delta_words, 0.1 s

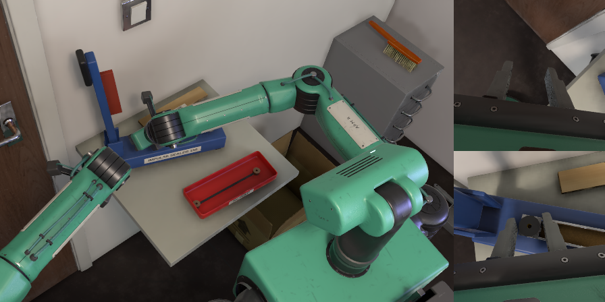R -101 1123 852, -38 80 46, 76 -1 65, 36. L -217 1039 577, -41 91 10, 24 0 97, 46. Base. Camera 1216, 10 80 59, 99 -12 0

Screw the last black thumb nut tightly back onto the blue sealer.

R right 0 ccw 25 L right 0 B500500500
